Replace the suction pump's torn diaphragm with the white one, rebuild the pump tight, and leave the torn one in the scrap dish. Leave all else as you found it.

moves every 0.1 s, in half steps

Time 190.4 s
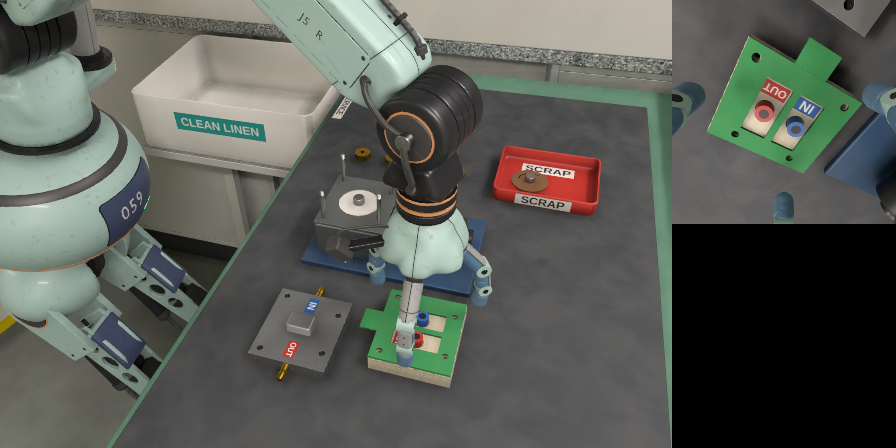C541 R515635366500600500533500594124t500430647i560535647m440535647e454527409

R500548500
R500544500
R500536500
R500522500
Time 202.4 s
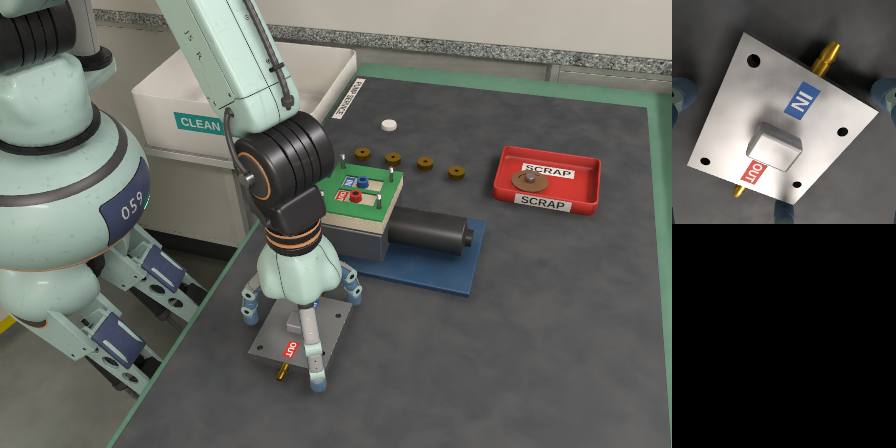C541 R482644369500600500594500467132t500426647i564537647m436537647e443515408

Rt500502500i496498500m503498500
Rt500502500i496498500m504498500
Rt500502500i496498500
Rt500503500i500499500m503498500
Rt500503500i501500500m499500500
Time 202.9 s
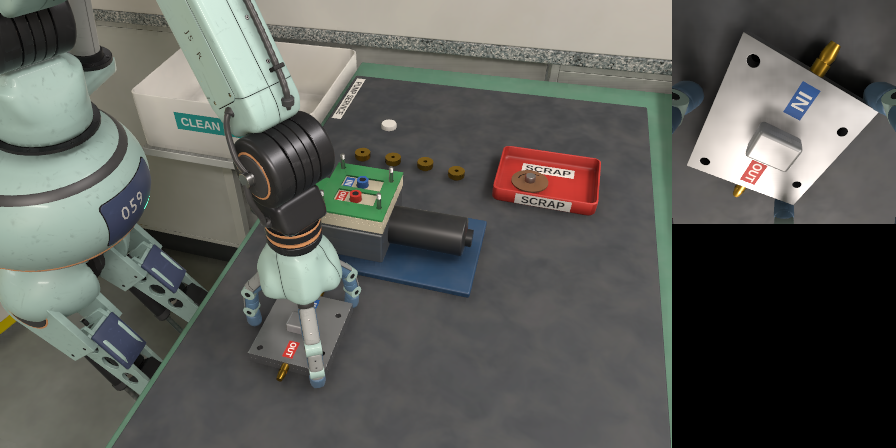C541 R482644369500600500594500467125t500429647i561535647m439535647e443515408

Rt500503500
Rt500503500m499501500
hold
Rt500502500
Rt500498500i499500500m501500500
Rt500503500i492496501m507496501
Rt500502500i496498500m504498500
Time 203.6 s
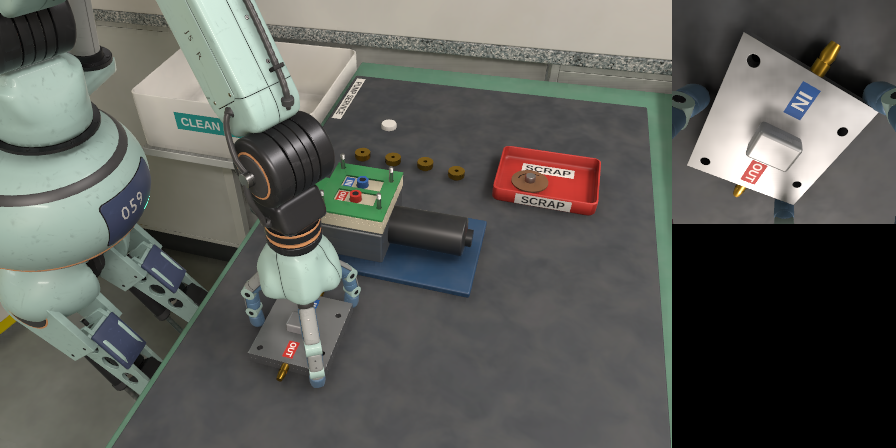C541 R482644369500600500594500467122t500433647i561535647m439535647e443515408

Ri500501500m499500500
Ri501501500m499501500
Rt500501499
hold
Rt500502500
Rt500501501i494497501m505497501
Rt500508501i485492502m515492502
Rt500514501i476487502m523487502
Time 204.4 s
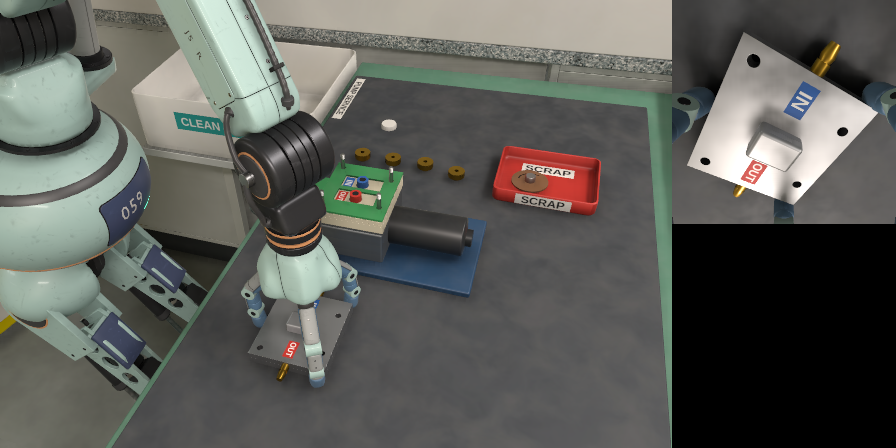C541 R482644369500600500594500467118t500438647i560534647m440534647e443515408

Rt500515500i475486501m524487501
R500488500m524488501
R501468502i476488501
R501442504
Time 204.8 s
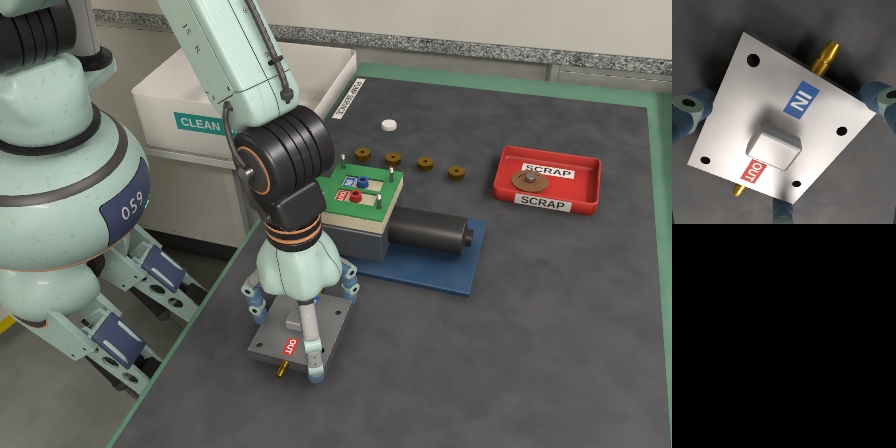C541 R482643369500600500594500467115t500439647i559532647m441533647e442513409

R502414509
R505398512i476489501
R506390513
R512404526
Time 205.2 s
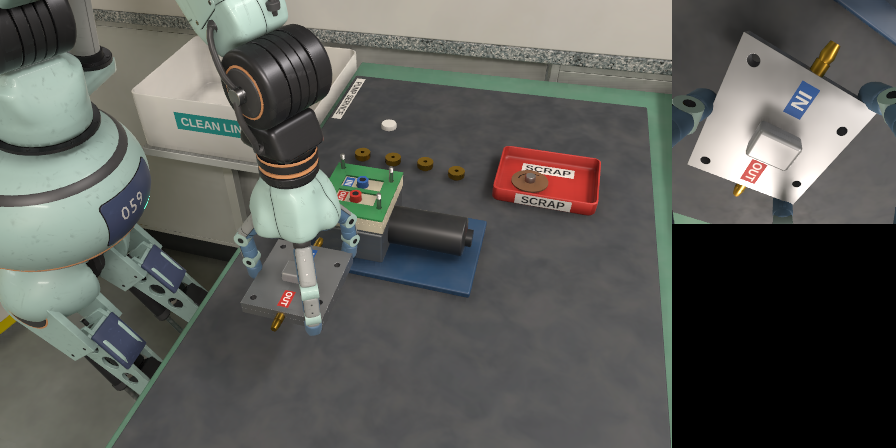C541 R483621371500600499594500467115t500439647i559533647m441533647e434503417

R523422551
R533450572
R540478587
R544494594
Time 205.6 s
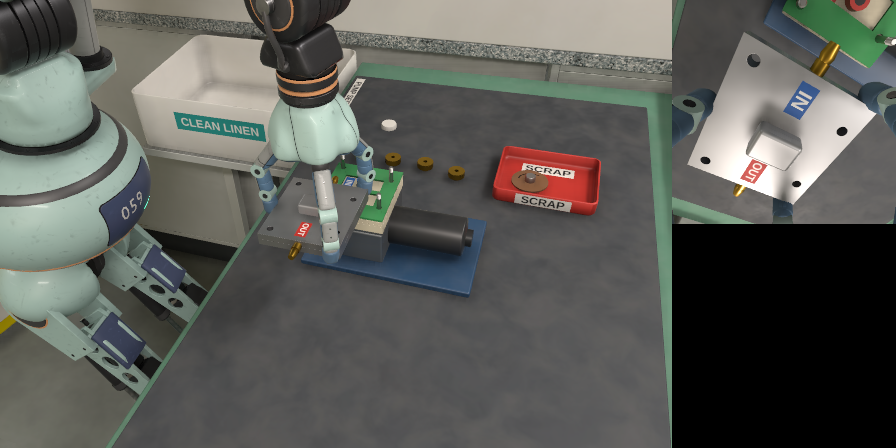C541 R488610383500600499594500467115t500439647i559533647m441533647e431497427

R543498597
R541500594
R540502590i475490501m525490501
R533510572
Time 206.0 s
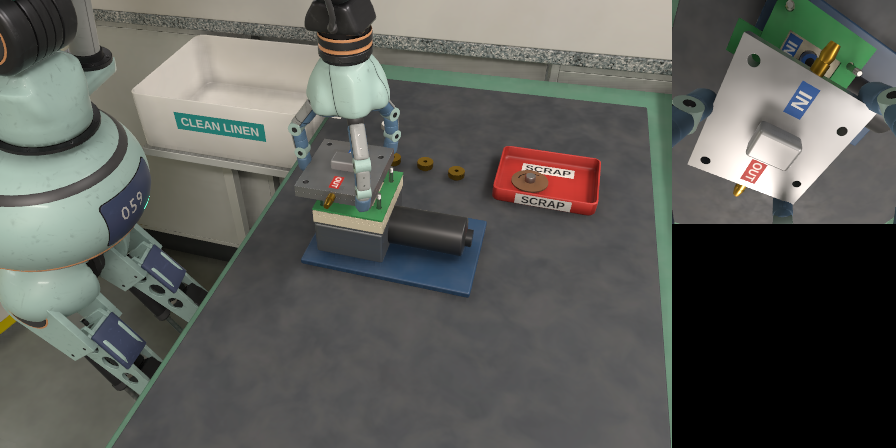C541 R498610407500600499594500467115t500439647i559533647m441533647e433497434

R518520543
R508520519
R502510506
R500500500502500499500
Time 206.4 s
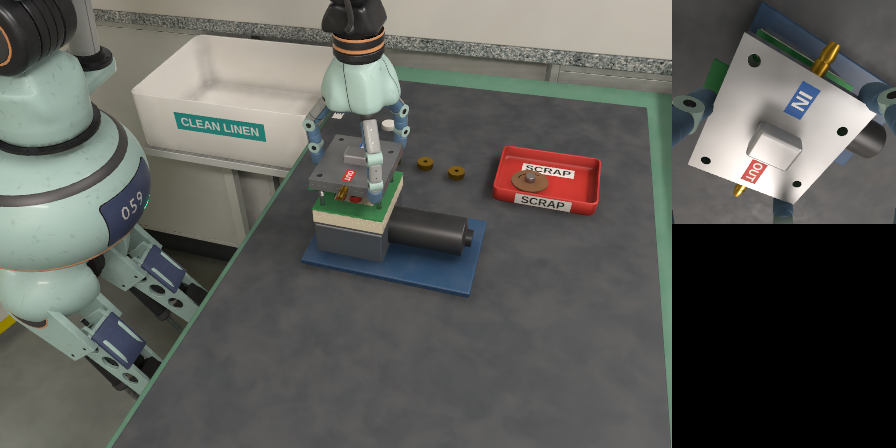C541 R501614413500600499594500467115t500439647i559533647m441533647e436498435

hold
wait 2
R500498500t500516500i472488501m528488501
Rt500517499i470487500m530487500
R500500500
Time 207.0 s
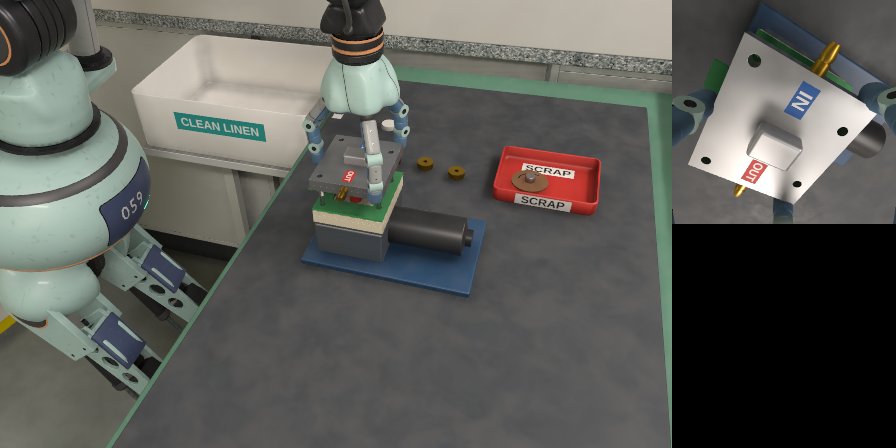C541 R501614413500600500594500467114t500440647i559533647m441533647e436498435

R500504500
R500508500
R500508500
R498508501
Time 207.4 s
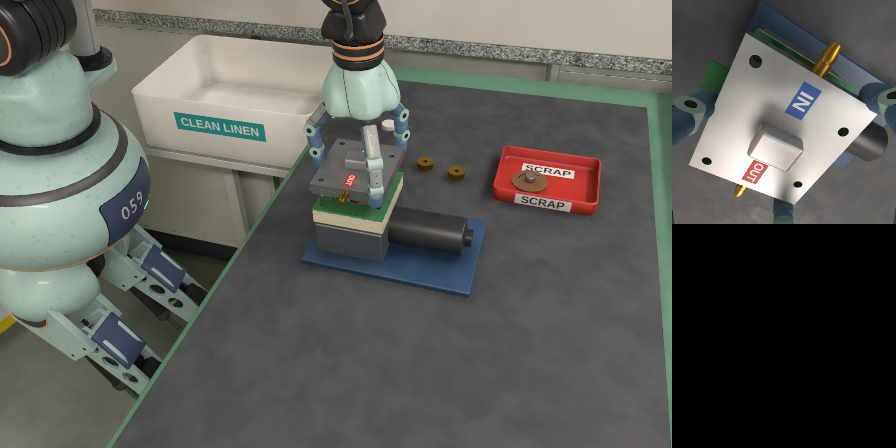C541 R501616413500600500594500467114t500440647i559533647m441533647e437499435

R498508501
R500508500
R500506500
R500504500t500516500i469488500m531487500
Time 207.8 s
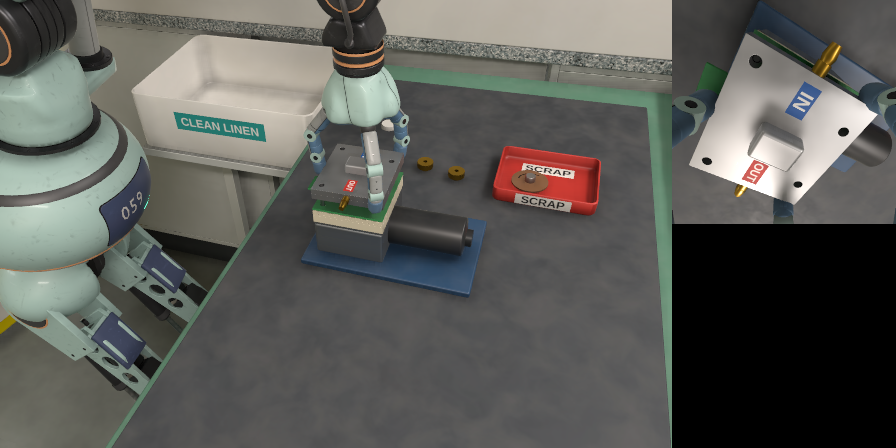C541 R501618413500600500594500467114t500441647i559533647m441533647e438499435

R499504498
R499506498
R500508500
R500498500500500500500
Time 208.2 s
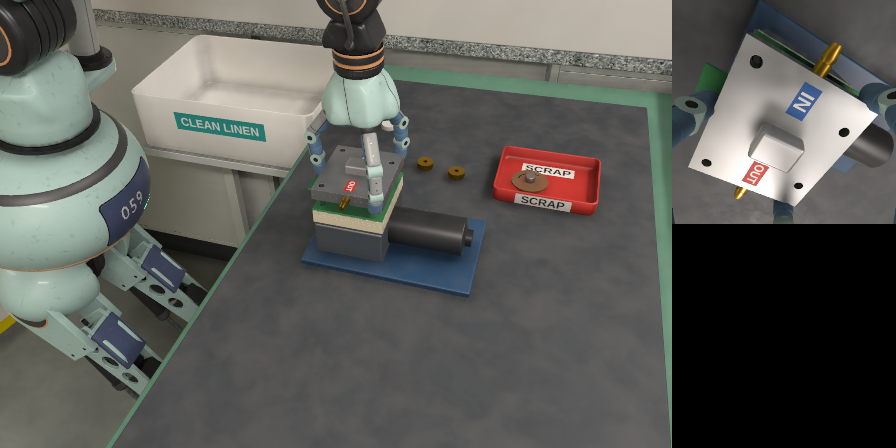C541 R501619413500600499594500467114t500441647i559533647m441533647e438500435

hold
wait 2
Rm532489500
hold
Rt500517500i467487500m533488500
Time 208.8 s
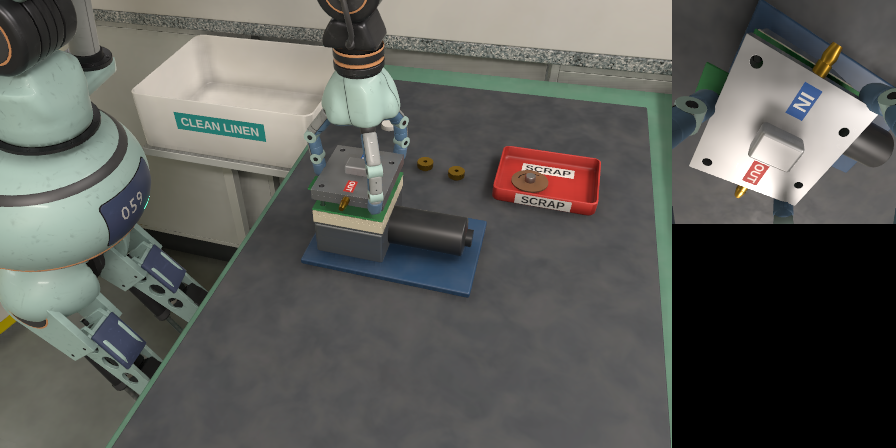C541 R501618413500600499594500467114t500441647i559533647m441533647e438500435

R500490500502500499500t500519499i464486499m536486499
R500476500m537486499
R500476500
Ri463485499
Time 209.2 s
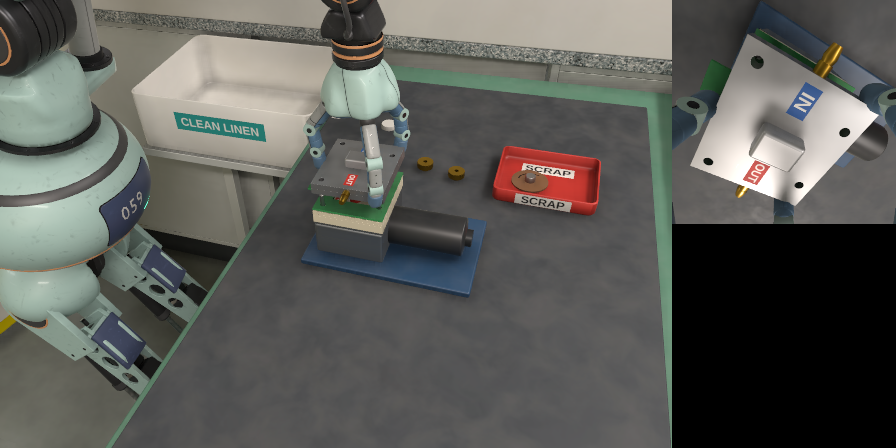C541 R501616413500600500594500467113t500442648i559534647m441534647e436498435

R500496500
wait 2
R498498501
hold
R498502501
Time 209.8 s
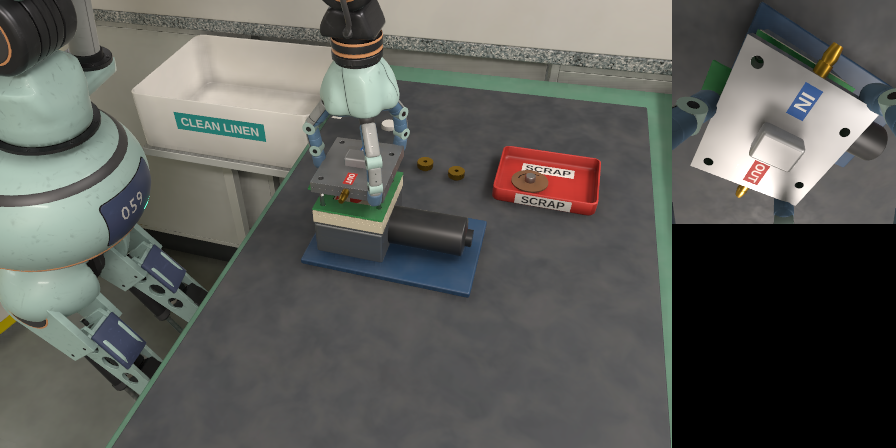C541 R501615413500600500594500467113t500442648i559534647m441534647e436498435

R498504501
R498506501501502502500
R500506500t500518499i462485498m538486498
R499508498500500500500
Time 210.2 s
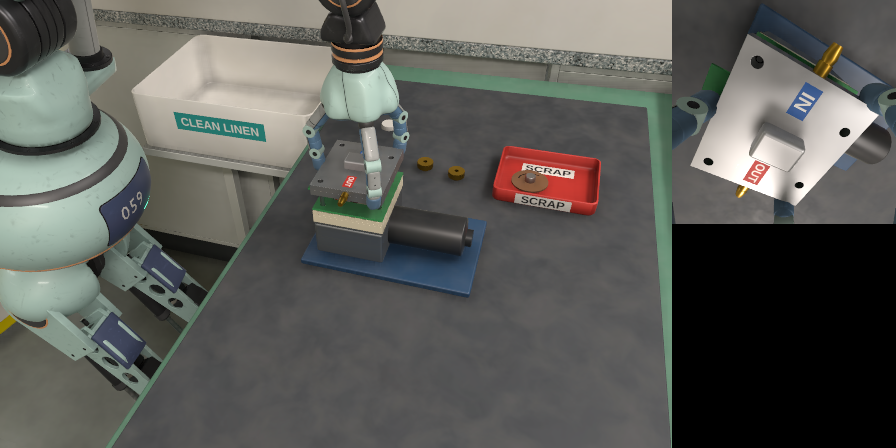C541 R500617413500600500594500466113t500442648i559534647m441534647e437499435

R499508498
R500506500
R500504500
R500504500
